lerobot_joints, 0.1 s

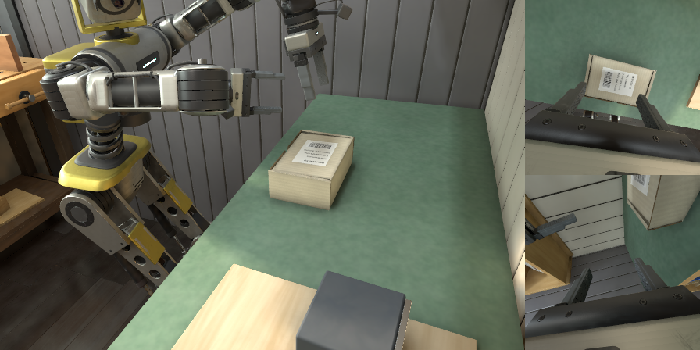R joints 97 11 -110 131 2 -99 19, 423 51 158, 94 32 -11, -10 -3 -99, 76. L joints 119 -3 -103 57 -69 84 47, 526 -62 217, 25 -5 -97, -21 -98 0, 90. Torso joints 352. Base. Camera 581 -878 492, -19 83 -52, 98 20 -4
{"right_j1.pos": 96.6, "right_j2.pos": 11.3, "right_j3.pos": -109.7, "right_j4.pos": 130.9, "right_j5.pos": 2.1, "right_j6.pos": -98.6, "right_j7.pos": 19.4, "right_grip.pos": 69, "left_j1.pos": 119.1, "left_j2.pos": -3.4, "left_j3.pos": -102.7, "left_j4.pos": 57.4, "left_j5.pos": -69.0, "left_j6.pos": 84.3, "left_j7.pos": 46.9, "left_grip.pos": 82, "t1.pos": 352.1, "forward.pos": 0.0, "left.pos": 0.0, "turn_left.pos": 0.0}

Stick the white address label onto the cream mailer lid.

{"right_j1.pos": 98.8, "right_j2.pos": 10.1, "right_j3.pos": -106.0, "right_j4.pos": 131.8, "right_j5.pos": 6.3, "right_j6.pos": -99.5, "right_j7.pos": 17.9, "right_grip.pos": 69, "left_j1.pos": 119.0, "left_j2.pos": -3.4, "left_j3.pos": -102.8, "left_j4.pos": 57.6, "left_j5.pos": -69.0, "left_j6.pos": 84.2, "left_j7.pos": 47.0, "left_grip.pos": 82, "t1.pos": 353.1, "forward.pos": -0.1, "left.pos": 0.0, "turn_left.pos": 0.0}
